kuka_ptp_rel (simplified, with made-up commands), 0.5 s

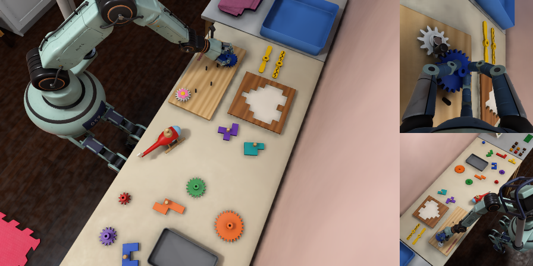R joints -48 40 100 20 -21 37, 447 532 59, 56 56 -61, 83 -40 39, 18, tips 0 -19 146, 11 6 143, -17 11 146. Torso joints 149. Base. Camera 683 -237 982, -17 35 -92, 88 47 2

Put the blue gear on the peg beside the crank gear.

PTP_REL {A1 0.10, A2 0.39, A3 0.02, A4 -0.57, A5 -0.37, A6 0.54}
GRIP(25.6)
SET_thumb({thumb_x 0.0, thumb_y -10.2, thumb_z 2.4})
SET_index({index_x 3.6, index_y 2.3, index_z -0.4})
SET_middle({middle_x -8.7, middle_y 9.6, middle_z 3.2})
